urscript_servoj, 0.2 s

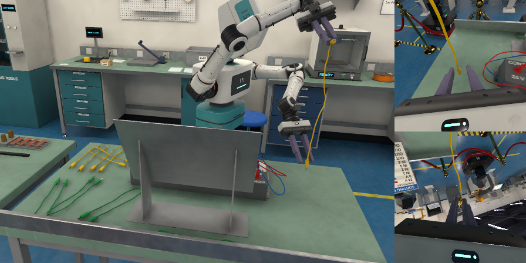R joints 145 11 -109 54 -108 103 -84, 587 -267 603, 61 -65 -45, 79 46 41, 12. L joints 100 -7 -108 77 -122 41 66, 565 -228 132, 57 -51 -65, -66 -75 0, 39. Torso joints 356. Base. Camera 832 -1416 725, -51 77 -39, 83 56 3
servoj([2.5220, 0.1833, -1.9078, 0.9486, -1.8810, 1.7988, -1.4704]) # right
rq_move(230) # right
servoj([1.7467, -0.1207, -1.8860, 1.3492, -2.1272, 0.7214, 1.1519]) # left
rq_move(178) # left
set_torso([0.356])
set_base([0.000, 0.000, 0.0000])

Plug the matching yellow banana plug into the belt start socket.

rq_move(255) # right
rq_move(255) # left
